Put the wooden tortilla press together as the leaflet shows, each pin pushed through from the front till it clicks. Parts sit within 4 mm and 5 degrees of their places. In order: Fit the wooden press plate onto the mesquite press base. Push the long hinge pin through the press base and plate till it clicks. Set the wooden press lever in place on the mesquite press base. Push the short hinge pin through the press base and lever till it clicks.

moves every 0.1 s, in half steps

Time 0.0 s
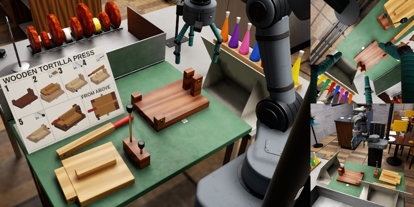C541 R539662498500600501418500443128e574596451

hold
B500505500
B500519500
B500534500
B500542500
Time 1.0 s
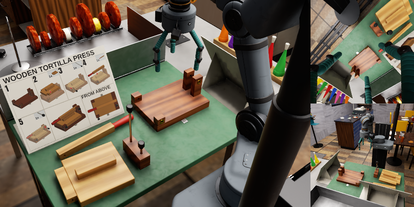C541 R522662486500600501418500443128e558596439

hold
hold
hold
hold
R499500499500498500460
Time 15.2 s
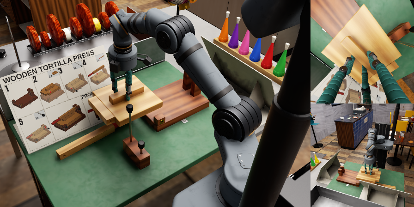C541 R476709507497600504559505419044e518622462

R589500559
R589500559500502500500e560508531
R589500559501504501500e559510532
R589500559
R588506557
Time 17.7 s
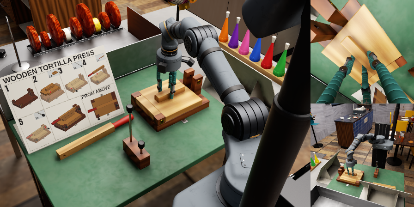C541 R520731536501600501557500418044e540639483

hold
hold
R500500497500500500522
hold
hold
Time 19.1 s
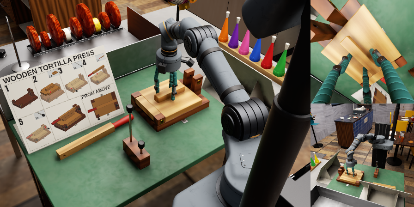C541 R520732535501600501557500418066e540639483

hold
hold
R497474500
R497448497500498500484
R492430486500494500500
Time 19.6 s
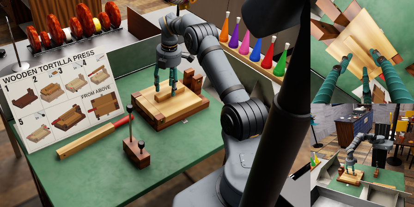C541 R520724535500600501558501419064e540636482

R486424471500490500500
R478426457499482499500
R474432447499476499500
R469434441497474500500
R467432437497474500500
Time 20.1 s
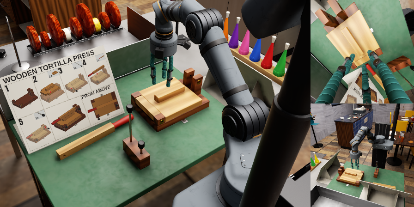C541 R513705522500600501573501431050e539620471

R466432433497472500500
R465436431497470500500e497460453
R463442427497470500500e497464453
R462450423499470499500e493466452
R459456420499474499500
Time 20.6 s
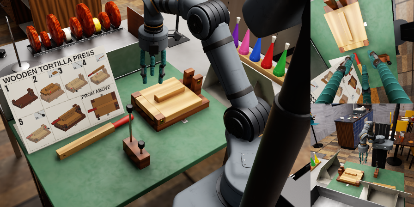C541 R503689503500600502589501454050e538608457

R457462417497476500500
R455472416497476500500
R455480413497478500500
R455486413497480500500
R457492414499480499500
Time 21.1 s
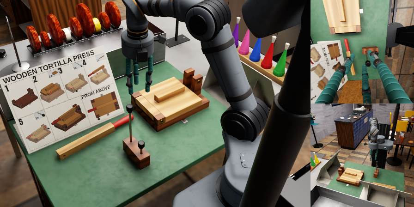C541 R491682482499600501596501472050e536601444

R463496427499482499500
R470498446497484500500
R485500470
R496500490
hold
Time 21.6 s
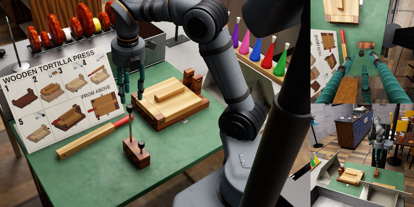C541 R485682470500600500598500482050e534599438

hold
R496526501
R494548506
R496550504501498499500
R499540501
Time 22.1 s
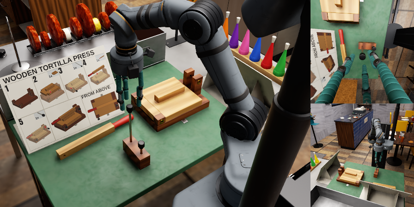C541 R484690470501600500598499483050e531601440

R500534500
R501530501
R500518500
hold
hold
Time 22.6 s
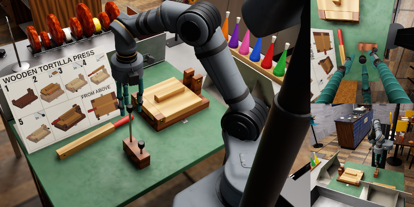C541 R484696470500600500599500483050e530603441

R501500501500500500460
R501500501500500500460
R500500500500502500460
R500500500500500500460
R500500500500500500465
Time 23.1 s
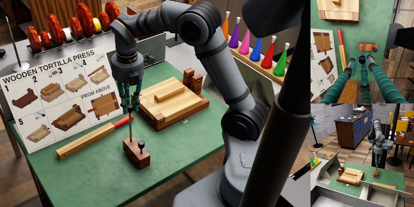C541 R484696470500600500598500483024e530603441

hold
hold
hold
hold
hold
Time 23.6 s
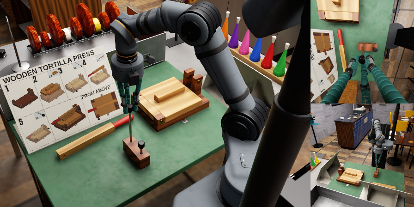C541 R484696470500600500598500482022e530603441

R500484500
R500468500
R500450500
R499438499
R500432500
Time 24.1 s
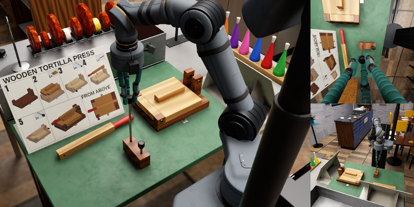C541 R484684470500600500598500482022e532600439

R497438500
R499462501
R500488500
hold
hold
B500497500
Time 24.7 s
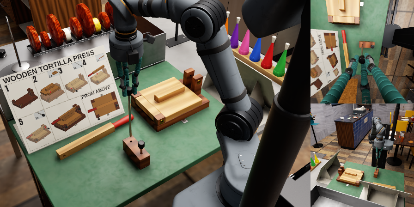C541 R484677470500600500598500482022e532598438

B500490500
B500480500
B500469500
R504500504499500501500 B500459500
B500451500
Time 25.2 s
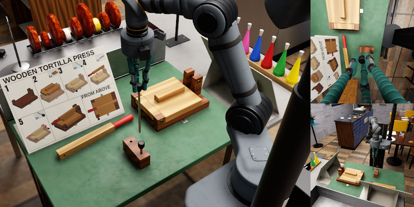C541 R494677477501600500598499482022e543599445

B500445500
B500439500
B500435500
B500434500
B500434500
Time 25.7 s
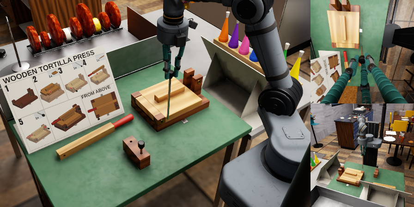C541 R519677495500600500598500482022e570599465

B500435499
B500439499
B500444500
B501450500
B501458500
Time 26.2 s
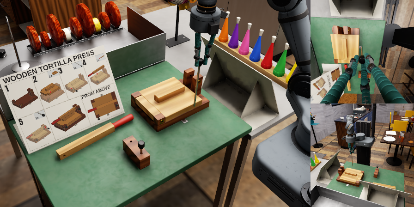C541 R549677516500600500598500482022e597599484

B499467500
B500477500
B501487500
R496500498
R497500497
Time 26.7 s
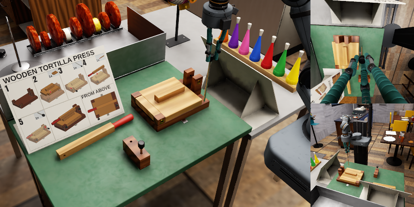C541 R558677523500600500598500482022e607599490

hold
hold
hold
hold
hold
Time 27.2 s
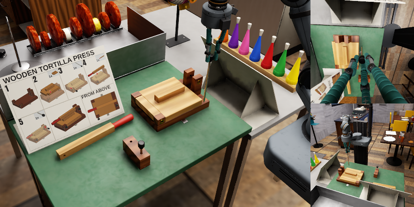C541 R558677522500600500598500482022e606599490

R495498480507494499500
R487498460517488498500
R480496439524482496500
R478498427527480496500
R479502426528480495500
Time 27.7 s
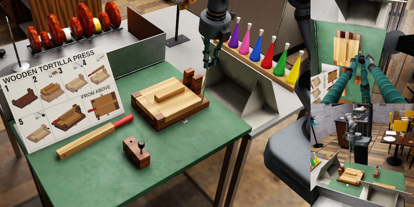C541 R554677510501599517600500494022e607595479

R479506426528478495500
R479510426527478494500
R480514425527480494500
R482520426527480494500
R483524427527480494500
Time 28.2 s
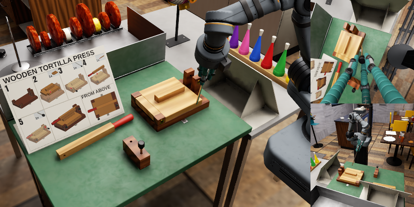C541 R548680490501590544599493513022e602594465

R485526429528480492500
R486528430530480494500
R487534432528480495500
R490538435528480495500
R494540439528478495500
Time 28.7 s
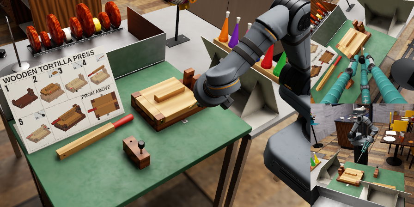C541 R544689471495574567594481528022e587600446

R497544442528478495500
R500546445527478494500
R501548449527478494500e475564410
R504550455528478495500
R508552459527478496500
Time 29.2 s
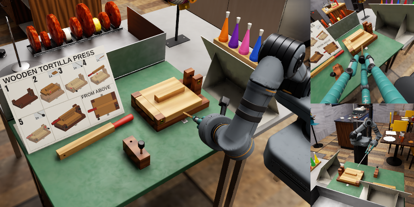C541 R543702456483553583586466539022e579616421

R508552462527478496500
R509554466527478496500
R512556472527478494500
R513556476527478494500
R515556481526478495500
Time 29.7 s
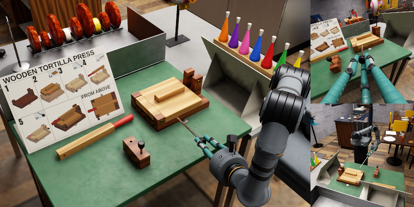C541 R546718447467530589575451545022e579639397

R513558485526478495500
R514558489528480495500
R516556493528480495500
R517554500527480494500
R517550506526480492500
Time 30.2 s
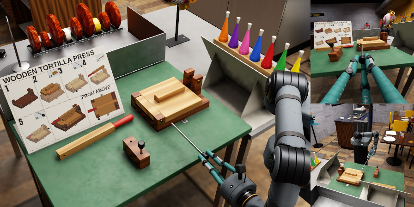C541 R550734445450507586563435543022e588669382

R503538514520486495500
R487524521509494497500e497542514
R487510515501500499500
R494502506
hold
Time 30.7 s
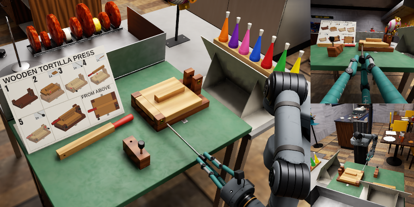C541 R549740448444501583559430540022e590680383

R501500499
R500500500503498500500
R491502503
R486506505503498500500
R484506512
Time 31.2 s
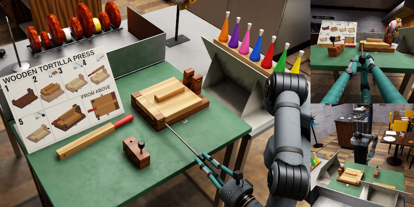C541 R548740448443500583558429540022e589682383

R484502518501498501500
R485498522
R487500521
R491500514
hold
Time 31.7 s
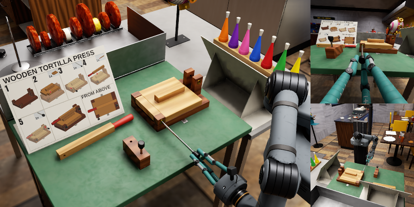C541 R544741454443499582558429540022e585683386

hold
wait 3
R499498499
R497498497
hold
hold
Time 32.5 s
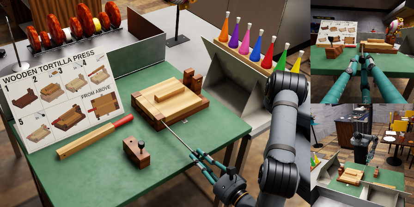C541 R544740453443499582558429540022e584683386

hold
R493500513
R482500525
R477500536
R474500539
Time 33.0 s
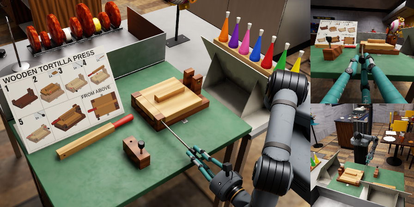C541 R541740457443499582558429540022e580683389

R468500545500498500500
R465500550499498499500
R462500553496500496500e451484558
R461502554493500496500e449476563
R461502554492500494500
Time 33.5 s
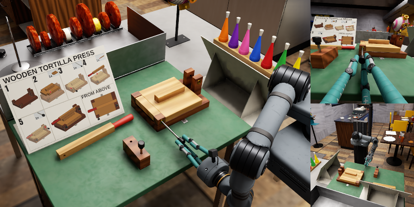C541 R531740472443502582557429542022e567681402

R462502556492500494500
R459504558
R459504558497500497500
R462504556
R465504553
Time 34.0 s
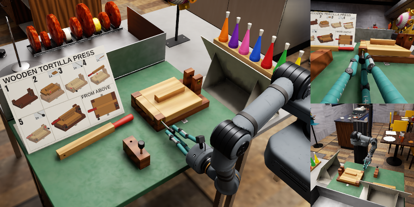C541 R522740484442506582555429544022e556678417

R468504547
R471502542
R475502535
R478502529
R485502519
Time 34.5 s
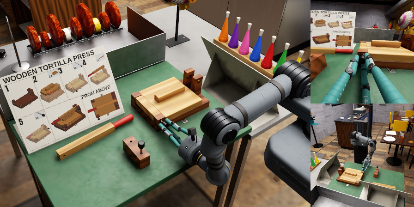C541 R516740493442506581555429544022e551677428

hold
R494502508
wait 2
R491504511
R490504513
hold
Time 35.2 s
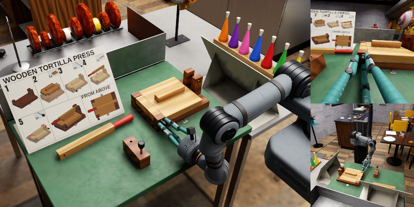C541 R516740493442506582555429544022e551677429

hold
R496504507
R500502500
R501502499
hold
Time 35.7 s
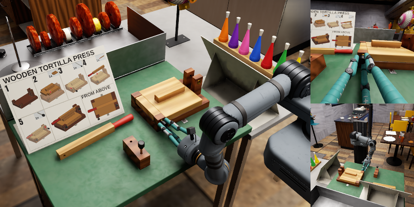C541 R516740493442506582555429544022e551677428

hold
R501502499499502499519
hold
hold
hold
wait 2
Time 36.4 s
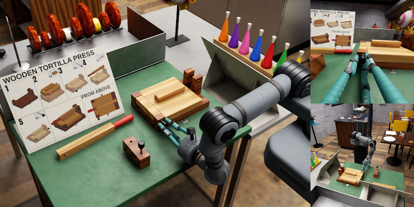C541 R516740493443506582555429544027e551678428

hold
hold
hold
hold
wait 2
R510500485
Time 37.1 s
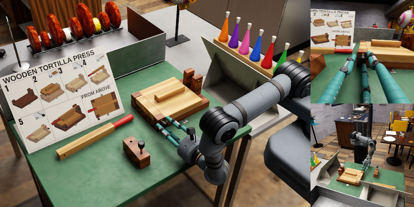C541 R516740493443507582555429544042e551677428

R522498471499500501532
R525486465491502508500
R519476474481506515500
R510480487465510528500
R503488503452516540500
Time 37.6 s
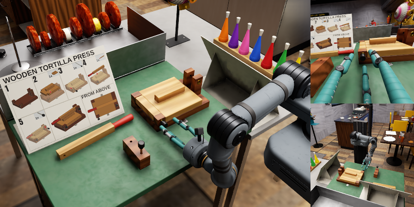C541 R521737486444512582564444552061e555670420

R498490507448520544500
R496490507448522544500
R493486510448524544500e523434550
R491480514449526546500
R493478515451528547500
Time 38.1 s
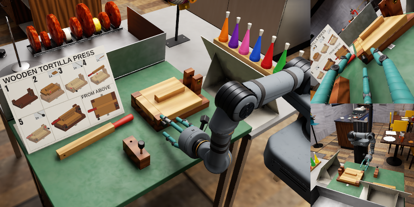C541 R520733489453530583588504548073e560652430

R490480513452530546500
R490480513454532544500
R491478514454534544500
R494480514454536544500
R491482511455538543500
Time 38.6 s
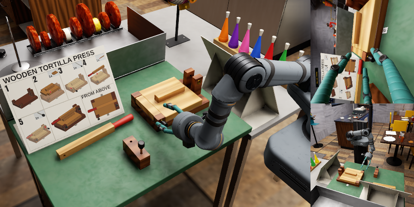C541 R517727492462547579582556506073e566638442

R488482511458540543500
R490484513459542542500
R490486513459544542500
R490486513461546540500
R488488511462548539500
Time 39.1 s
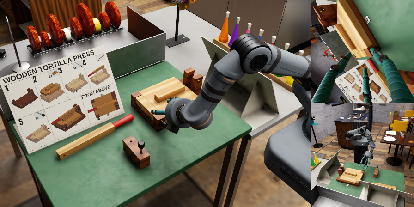C541 R515723495470561573549575457073e570629452

R486490511462548539500
R487490512464550537500e509494533
R487490512465552536500
R486492511465554533500
R484494512467554532500
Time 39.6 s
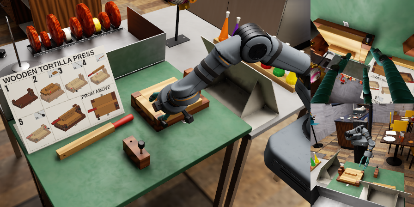C541 R511720499479577561486559421073e571627461

R481496512468556530500
R480496514470558529500
R480496514471560528500
R479498512471560528500
R477500514471562525500
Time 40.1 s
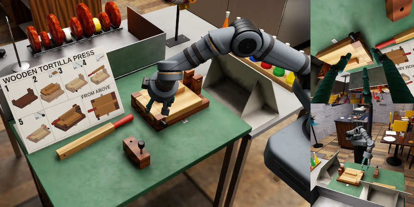C541 R506719503487588546430525433073e568628469

R477502514473562523500
R476506512475564521500
R476506512476564518500
R476506512474564516500
R476508512476566515500
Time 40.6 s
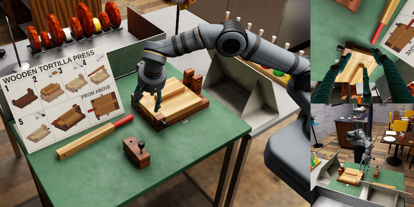C541 R500720506493595531402499479073e560633477

R476508512477566511500
R474508511479566509500
R474508511480568508500
R477508511480568505500
R477508511482562504500
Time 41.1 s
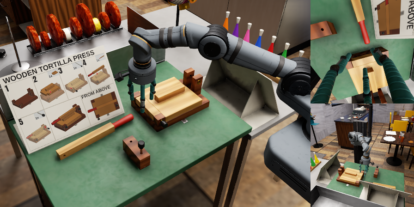C541 R493722509499599511414493550073e549642484

R480508511484554501500
R486504508489542500500
R489502505492530500500
R493502504496516501500
hold
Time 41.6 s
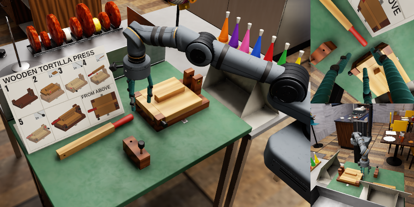C541 R489724511500600500437500578073e543649487

R500500503500500500500
R501498501
hold
hold
B500501500
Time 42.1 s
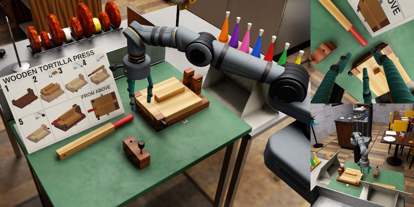C541 R489723511500600500437500578073e542649487

B500507500
B500519500
B500532500
B500544500
R496502496501500499500 B499553500
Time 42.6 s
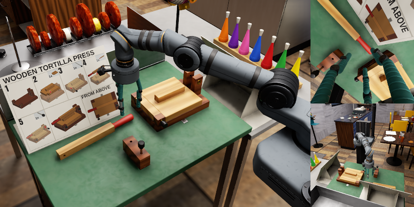C541 R479723504500600499437500578073e532649479

B499558500
B500561500
B500561500
B500558499
B500551500
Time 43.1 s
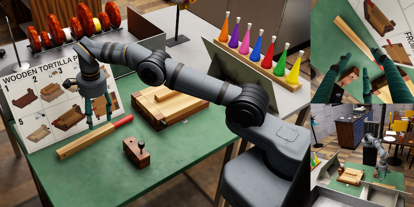C541 R452724485500600500437500578073e505649460

B500542500
B500531500
B500518500
hold
hold
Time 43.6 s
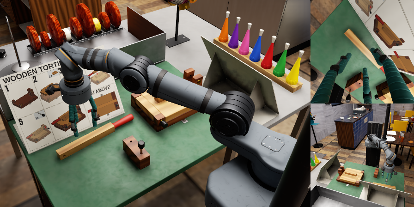C541 R439724476501600500437500578073e493649452

hold
hold
hold
hold
hold
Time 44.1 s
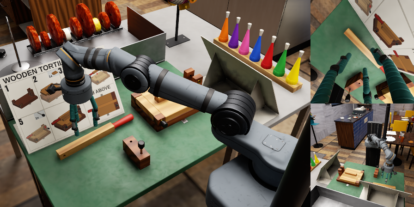C541 R440723477500600500437500578073e493649452

R499520501
R496544501
R496562501
R494570503
R494564503
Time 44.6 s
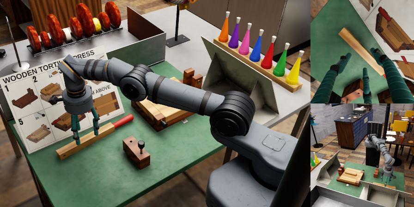C541 R439738477501600500437501578073e492657452

R496552501
R497544500
R499538501
R499522501
hold
